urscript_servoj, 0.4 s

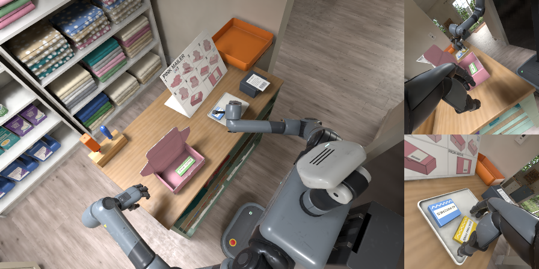R joints 8 44 -26 110 6 -100 97, 512 -368 899, 0 0 -100, 39 -92 0, 86, tips 17 -5 124, 28 98 125, 6 98 124, -17 98 121. L joints 32 43 -8 85 92 -100 -70, 563 268 991, 0 -12 -99, 9 99 -12, 34, tips 17 -21 124, 26 -72 125, 6 -72 124, -15 -72 121. Torso joints 721. Base. Camera 181 250 1970, 32 -35 -88, -80 -59 -6
servoj([0.1422, 0.7639, -0.4481, 1.9137, 0.1018, -1.7511, 1.6883]) # right
rq_move(26) # right
set_thumb([0.017, -0.005, 0.124]) # right
set_index([0.028, 0.098, 0.125]) # right
set_middle([0.006, 0.098, 0.124]) # right
set_ring([-0.017, 0.098, 0.121]) # right
servoj([0.5517, 0.7582, -0.1339, 1.4913, 1.6024, -1.7470, -1.2292]) # left
rq_move(164) # left
set_thumb([0.017, -0.021, 0.124]) # left
set_index([0.026, -0.072, 0.125]) # left
set_middle([0.006, -0.072, 0.124]) # left
set_ring([-0.015, -0.072, 0.121]) # left
set_torso([0.721])
set_base([0.000, 0.000, 0.0000])

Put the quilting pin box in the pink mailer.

servoj([0.1345, 0.7557, -0.4614, 1.8907, 0.0880, -1.7244, 1.6989]) # right
rq_move(163) # left
set_ring([-0.015, -0.073, 0.121]) # left
set_base([0.000, 0.000, -0.0003])
